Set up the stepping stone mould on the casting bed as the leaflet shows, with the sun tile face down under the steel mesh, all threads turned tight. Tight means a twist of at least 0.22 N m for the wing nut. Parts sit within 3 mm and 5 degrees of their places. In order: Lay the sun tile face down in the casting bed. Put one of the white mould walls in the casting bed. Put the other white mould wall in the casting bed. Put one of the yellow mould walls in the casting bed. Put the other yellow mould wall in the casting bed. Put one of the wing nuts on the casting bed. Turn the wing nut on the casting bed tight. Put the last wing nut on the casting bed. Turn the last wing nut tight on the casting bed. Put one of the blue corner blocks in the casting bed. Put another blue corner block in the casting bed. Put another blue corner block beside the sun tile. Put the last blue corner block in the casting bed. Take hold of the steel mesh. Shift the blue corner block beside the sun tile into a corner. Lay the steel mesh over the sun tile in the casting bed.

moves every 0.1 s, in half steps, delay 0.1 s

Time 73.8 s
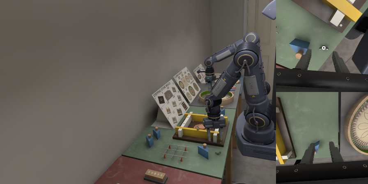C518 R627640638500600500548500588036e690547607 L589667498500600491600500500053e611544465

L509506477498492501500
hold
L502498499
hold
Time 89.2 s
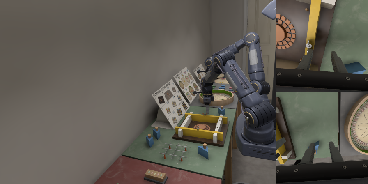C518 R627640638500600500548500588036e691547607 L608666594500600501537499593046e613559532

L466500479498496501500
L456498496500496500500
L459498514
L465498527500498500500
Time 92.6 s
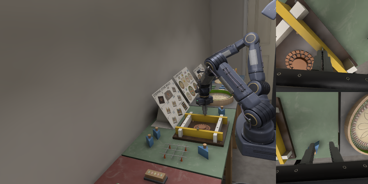C518 R627640638500600500548500588036e691547607 L601667589500600500600500509002e598562525

L501498497500586500500
L501498497500576500500
L501498497500562500500
L501498497500538500500
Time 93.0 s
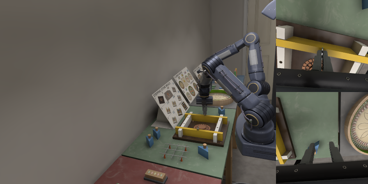C518 R627640638500600500548500588036e691547607 L601667589500600500589500454003e593564524

hold
hold
L501498497500504500516
hold
hold
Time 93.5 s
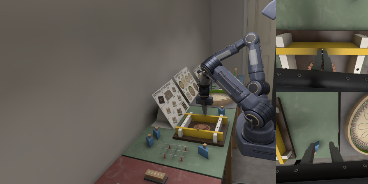C518 R627640638500600500548500588036e691547607 L601667589500600500583500445003e593564524

hold
hold
hold
L502496499
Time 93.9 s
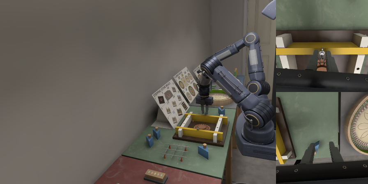C518 R627640638500600500548500588036e691547607 L601667589500600500583500444019e592564524

L502486499
L498470497
L482448491
L461438486500500500524
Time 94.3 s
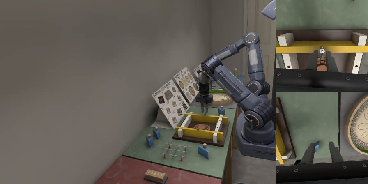C518 R627641638500600500548500588036e691547607 L599661588500600500583500444019e593562521

L427456475500502500500
L401488466500504500500
L389504462500504500500
L385506463500504500500
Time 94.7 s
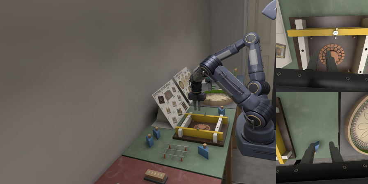C518 R627640638500600500548500588036e690547607 L580656582500600500581500442031e586562512

L387506464500504500500
L387508464501504502500
L385508463501504502500e456532475
L385508463
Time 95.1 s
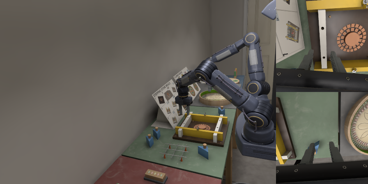C518 R627640638500600500548500588036e691547607 L555657575500600500579500439043e577568506

L387508464500504500500
L385508463
L385506463501504502500
L390506464501504502500
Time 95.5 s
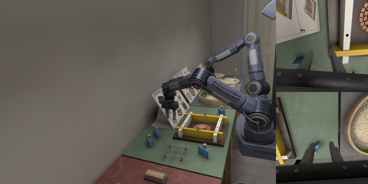C518 R627640638500600500548500588036e691547607 L530659567500600500578500437043e570576504

L396506465
L410506472498502501500
L436504481
L459502487501502502500
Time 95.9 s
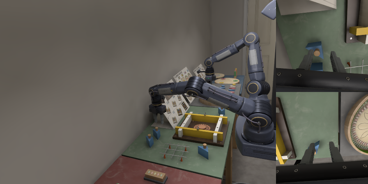C518 R627640638500600500548500588036e691547607 L511661562501600500577499436043e564587506

L483500493
hold
hold
hold
L503510501
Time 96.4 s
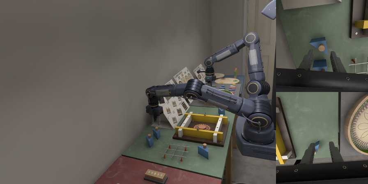C518 R627640638500600500548500588036e691547607 L509661561500600501576500435043e563588506

L501524502
L503540501
L503548501
L502544499
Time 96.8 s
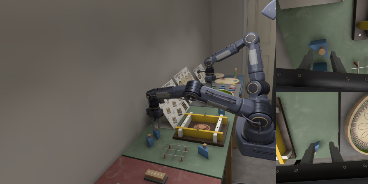C518 R627640638500600500548500588036e691547607 L509669561500600500576500435043e562591506

L502530499500500500460
L502514499500500500460
L502504499500500500460
hold
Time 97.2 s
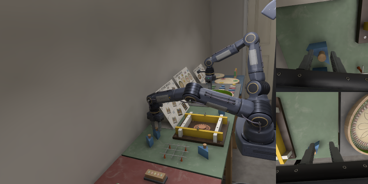C518 R627640638500600500548500588036e691547607 L509673561500600500576500435036e562593507

L502498499500500500472
hold
L502496499
L502484499
L502466499
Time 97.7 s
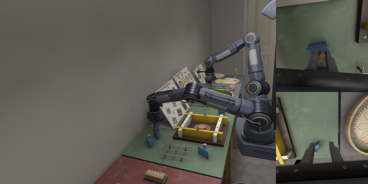C518 R627640638500600500548500588036e691547607 L509673561500600500576500435018e562593507

L507438500500498500500
L517416503500490500500
L547420519500472500500
L582436534500452500500
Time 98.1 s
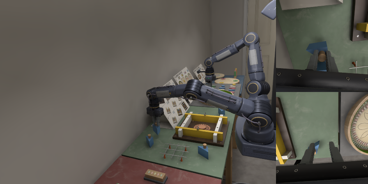C518 R627640638500600500548500588036e691547607 L511659562500600500580500440018e566584506

L603464543500438500500
L612480549500432500500
L613490548499432498500
L613488548501430497500e542464522
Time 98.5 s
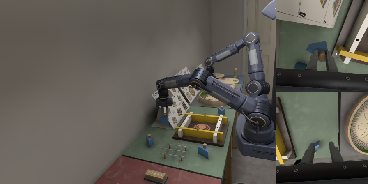C518 R627640638500600500548500588036e691547607 L533653572499600500598501481018e575571509

L612488546500430500500e543468524
L616488549500428500500e549468532
L612488546500430500500
L609492546502432499500
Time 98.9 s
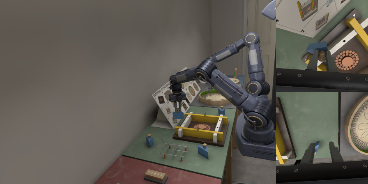C518 R627640638500600500548500588036e691547607 L557650583499600500595501532018e586564515

L604498545502436499500
L587504537500446500500
L560516524499462498500
L528522510502482499500
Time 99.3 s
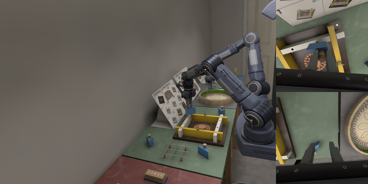C518 R627640638500600500548500588036e691547607 L576650592499600500575501567018e594562521

L507514500502494499500
hold
hold
hold
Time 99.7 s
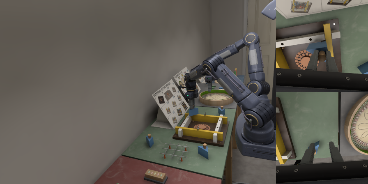C518 R627640638500600500548500588036e691547607 L579654593500600500569500573018e595562524

hold
hold
L499498496
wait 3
L501508494
L502518492
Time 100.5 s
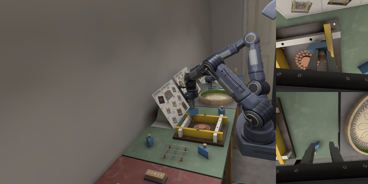C518 R627640638500600500548500588036e691547607 L579654593500600500569500573018e595562523

L502534492
L501542494
L500542500
L499532503
